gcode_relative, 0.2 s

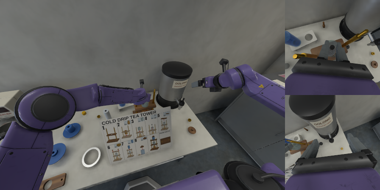R 473 -466 379, 68 -15 -72, -22 -98 -1, 94. L 598 -159 234, 61 -34 -71, -49 -87 0, 26. Base. Camera 129 -21 731, 69 -18 -70, -25 -97 0

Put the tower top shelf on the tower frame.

T2 G91 G1 X-12.7 Y6.9 Z21.9
